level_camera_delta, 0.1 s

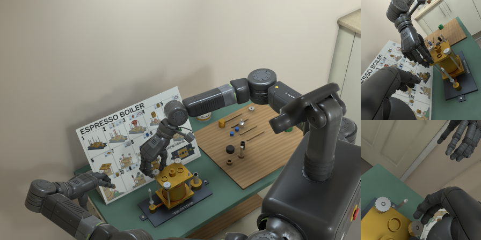R -148 1124 1012, -2 100 -2, -81 -3 -59, 27, tips 15 26 124, 24 68 125, 6 68 125, -10 41 65, -22 40 59. L -319 1072 857, 19 96 21, -61 28 -74, 96, tips 15 12 123, 21 -106 124, 4 -106 125, -13 -107 122, -28 -104 102. Base. Camera 1281, -4 66 75, 100 6 0

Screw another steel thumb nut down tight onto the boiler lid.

R500501500500454501499t499500500i500499500m500500500r500499501l501500500 L500501500500500500500 B500500500
